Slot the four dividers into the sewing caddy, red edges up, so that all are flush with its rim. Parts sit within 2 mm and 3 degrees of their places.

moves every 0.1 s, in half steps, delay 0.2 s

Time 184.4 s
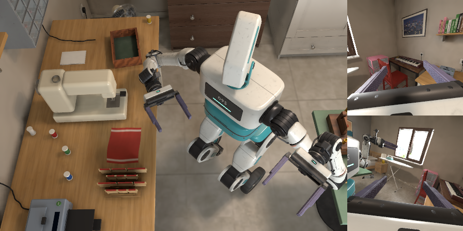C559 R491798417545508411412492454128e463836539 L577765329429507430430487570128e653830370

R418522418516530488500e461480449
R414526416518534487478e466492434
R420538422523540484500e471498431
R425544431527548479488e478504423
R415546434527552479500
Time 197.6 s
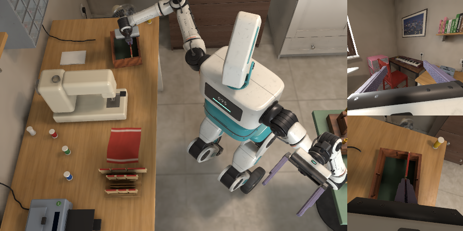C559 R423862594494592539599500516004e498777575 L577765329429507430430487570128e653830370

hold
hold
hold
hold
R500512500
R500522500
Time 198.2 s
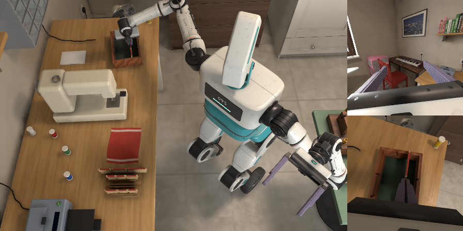C559 R422863594494592539599500516004e498778575 L577765329429507430430487570128e653830370

R500522500
R500518500
hold
hold
hold
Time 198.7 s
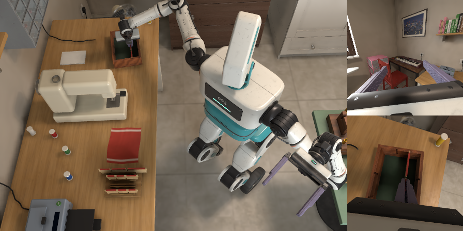C559 R422867594494592538599500516004e497778575 L578765329429507430430487570128e653830370

R500502500500500500500
hold
hold
hold
R500500500
hold
hold
hold
R500500500500500500516
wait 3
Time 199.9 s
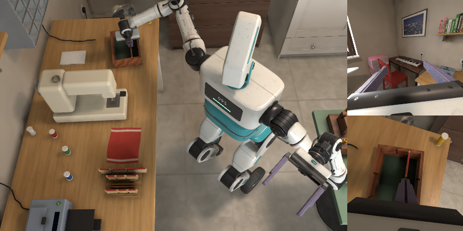C559 R422867594494592538599500516004e497778575 L577765329429507430430487570128e653830370

R500494500
R500470500502500499500
R503444494
R509430472500496500500
R516432444497490499500
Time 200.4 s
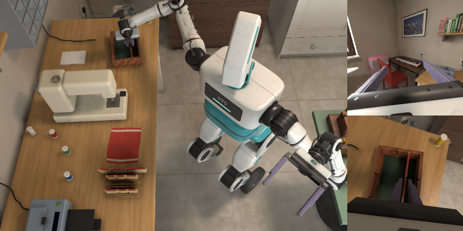C559 R422864594494592538599500516020e497777575 L577765329429507430430487570128e653830370

R526452413496486500500e529486502
R530474390495482499500e523496503
R533490379494478497500e513498502
R535498378494476497500e502498499
R535502378493476495500e494504501
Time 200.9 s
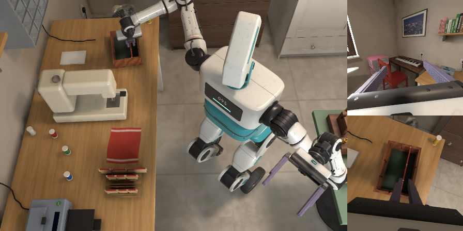C559 R428849576490593536597501526020e505773575 L577765329429507430430487570128e653830370

R534504376491476496500e480508498
R536504375491474496500e469512495
R536504375493472495500e458514495
R533504374492472493500e441518490
R530504373492474493500e423526483
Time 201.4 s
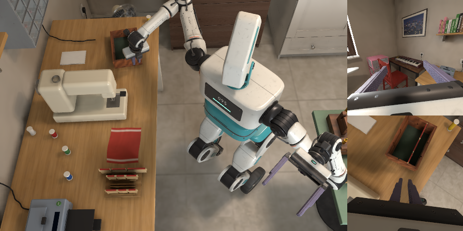C559 R437849543485595527588500548020e502774575 L577765329429507430430487570128e653830370

R525502372492472493500
R519502371492472493500
R515504371493472492500
R508502370493472492500
R501502372493472492500
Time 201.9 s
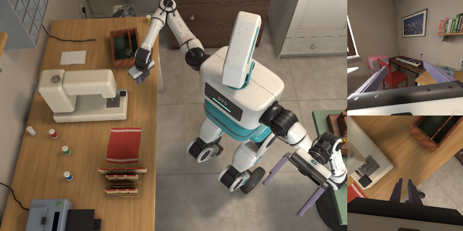C559 R445849509484597517572500569020e480781568 L577765329429507430430487570128e653830370

R495502373494472494500
R490500372494472494500
R485500372494472494500e434544383
R479502373496472493500e448510391
R474500376496472493500e460488396
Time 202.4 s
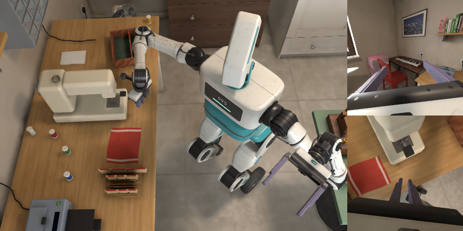C559 R444850474487599509552500586020e450801541 L577765329429507430430487570128e653830370

R470500377494472494500e471488399
R470500377494472494500e479484401
R469502379496474493500e486480401
R468500378497476495500e495484392
R468502378495476496500
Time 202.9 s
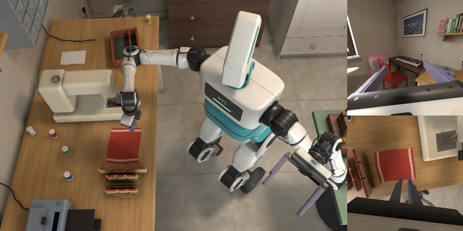C559 R438850440493600503528499596020e440800511 L577765329429507430430487570128e653830371

R470504381495476496500
R471508394496480498500
R473512407496484498500
R478520427497488499500
R482526446497492499500
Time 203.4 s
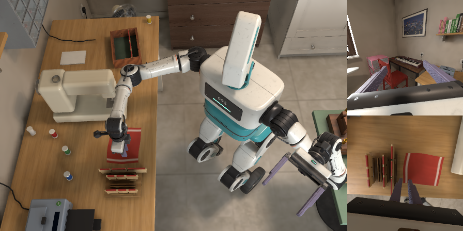C559 R430850408499600501507499600020e442797481 L577765329429507430430487570128e653830370

R488526472498496501500
R495522491
R497512499
R497504499498500501500
R498500501
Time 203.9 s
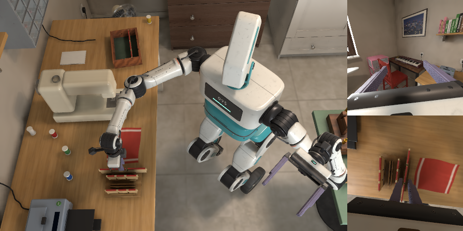C559 R427856396500600501500499600020e447798468 L577765329429507430430487570128e653830370

hold
hold
R497514499
R497528499
R499540498
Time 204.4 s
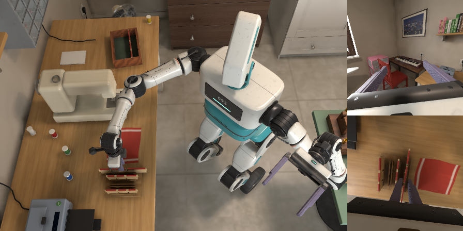C559 R427856396500600500500500600020e447798468 L577765329429507430430487570128e653830370

R500544500
R500538500
R500528500
R500514500
hold
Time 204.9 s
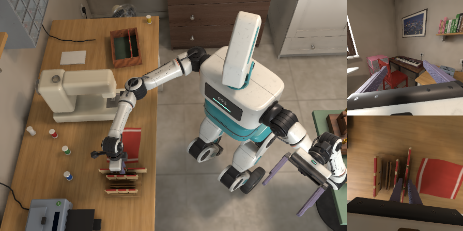C559 R426866396500600500500500600020e447803468 L577765329429507430430487570128e653830370

hold
R500500500500500500480
hold
hold
hold
hold
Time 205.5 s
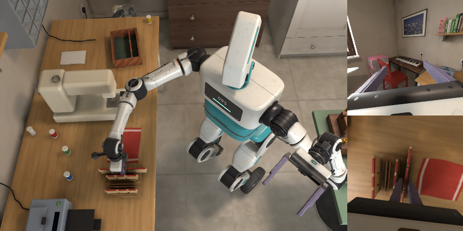C559 R426868396500600500500500600016e447804468 L577765329429507430430487570128e653830370

hold
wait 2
R500468500
R500432500
R500402504500498500500
R505392513500496500500
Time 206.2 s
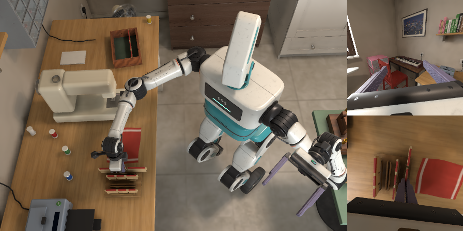C559 R426863396500600500500500600004e447802468 L577765329429507430430487570128e653830370

R513394539500492500500
R523406567500488500500e476448565
R531434593502482499500e473448597
R539462610501476497500e476460614
R544484618502474496500e484480618
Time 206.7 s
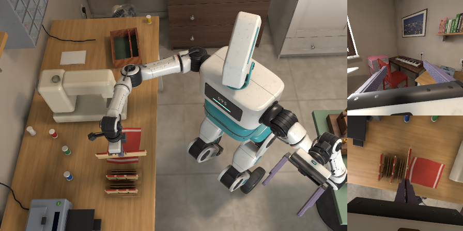C559 R430837407498600499492501600004e443790477 L577765329429507430430487570128e653830370

R546496622502472496500e493494615
R546502622502470496500
R546502622502470496500
R544502623503468498500
R544502623502468499500
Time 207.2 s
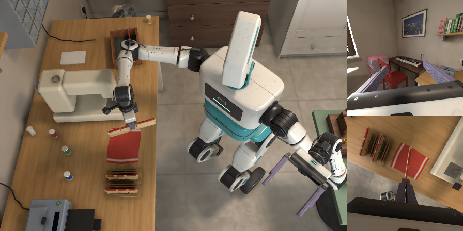C559 R442833439499600499467501594004e440785509 L577765329429507430430487570128e653830370

R541500622502468499500
R535502623503468498500
R527502626503466498500
R519502628502466496500
R507500628501466497500
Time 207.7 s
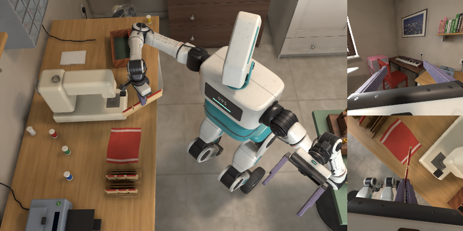C559 R452833472499600499440500580004e450789540 L577765329429507430430487570128e653830370

R496500628502466499500
R486502626502464499500e610512582
R476502625502464499500e616492567 Le499500498
R466500624503466501500e611470551
R456500623503468501500e599448535
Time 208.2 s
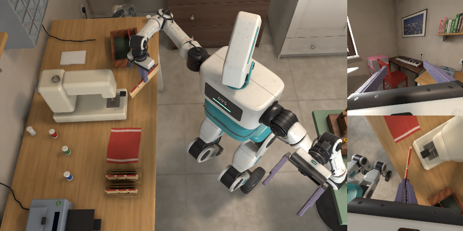C559 R451834506500600498417501556004e477795568 L577765329429507430430487570128e653830370

R447500619503466501500e578436519
R441498618501466502500e557434506
R439498617502468503500e531458501
R439500617502468503500e508478498
R438502615501470502500e492476493
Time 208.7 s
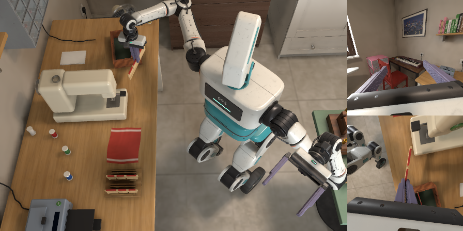C559 R439833538501600499404501528004e501782577 L577765329429507430430487570128e653830370

R439502617503470501500
R439504617504470502500
R439512614504472502500
R444528609503476501500
R449542599503478501500
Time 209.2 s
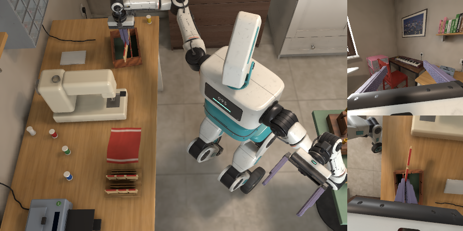C559 R422834569500600498400500500004e497778575 L577765329429507430430487570128e653830370

R459554577504484502500
R471562554504490502500
R481560532503494501500
R491554517e489518497
R497532506e498516501
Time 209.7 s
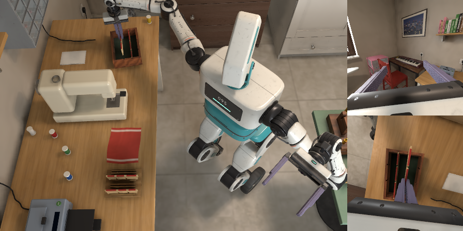C559 R412847589500600499401500485004e485782571 L577765329429507430430487570128e653830370

hold
R500500500
hold
hold
hold
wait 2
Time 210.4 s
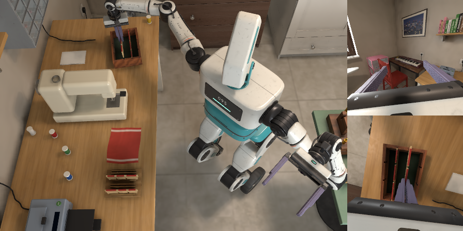C559 R411852591500600500401500484004e484785571 L577765329429507430430487570128e653830370

hold
R500504500
R500510500501498502500
R500518500
R500524500
R500528500
R500528500
R500520500
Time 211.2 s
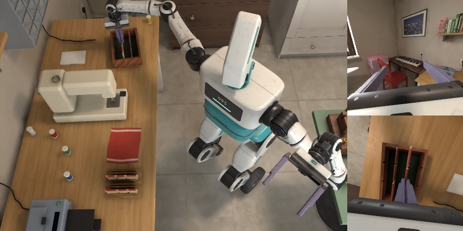C559 R411856591500600500401500484004e484786571 L577765329429507430430487570128e653830370

R497514499
R497508499
R499504498
R502502499
R504502500
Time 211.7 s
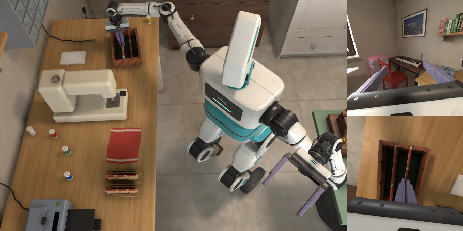C559 R411861591500600500401500484004e484787571 L577765329429507430430487570128e653830370

R504502502
R502502503
R498502504
R494502501
R497504499
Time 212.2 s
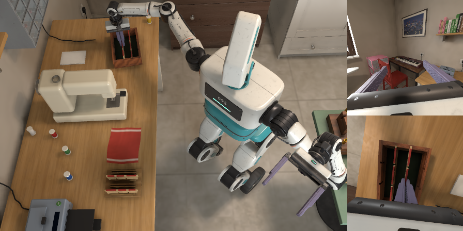C559 R411862591499600500401499484004e484787572 L577765329429507430430487570128e653830370

R500506500
hold
hold
R500500500
hold
